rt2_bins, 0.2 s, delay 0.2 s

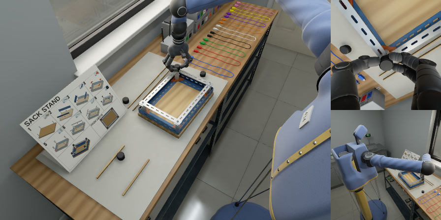R 679 -540 112, 0 0 -100, 80 59 0, 23, tips 0 -24 158, 15 16 160, -15 26 160. Base. Camera 369 443 987, 24 -59 -77, -94 -35 -2

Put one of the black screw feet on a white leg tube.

0 129 128 128 128 128 56 241 128 128 128 128 128 128 128 128 128 128 128 128
